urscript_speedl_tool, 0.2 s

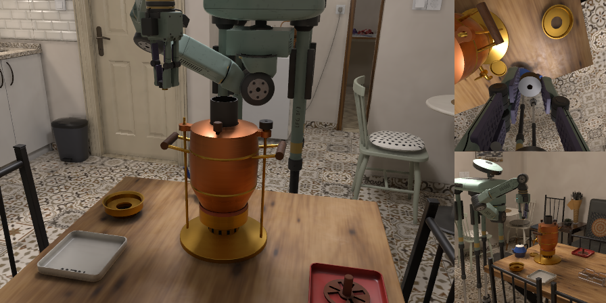R -145 174 939, 1 100 0, -82 1 58, 26. Base. Camera 522, 0 35 94, 100 -1 0

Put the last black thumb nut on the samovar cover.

speedl(in_tool([0.116, -0.201, -0.029, -0.01, 0.02, -1.10]), a=5)
rq_move(217)
set_base([0.000, 0.000, 0.00])
